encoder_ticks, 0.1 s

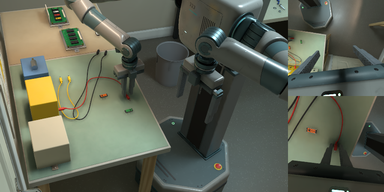R joints 84 33 -116 137 -116 75 -152, 369 -137 835, -1 0 -100, -99 17 1, 25. L joints 117 60 -94 129 -67 97 -110, 433 293 1157, 0 0 -100, 0 100 0, 128. Torso joints 739. Base. Camera 1122 790 1990, -49 -52 -70, -79 61 9
2999,2428,728,3605,730,2896,320,25,3382,2732,984,3515,1289,3150,795,128,739,0,0,2048

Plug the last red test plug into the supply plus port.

2975,2423,715,3588,697,2889,312,25,3382,2732,984,3516,1289,3150,795,128,739,0,0,2048
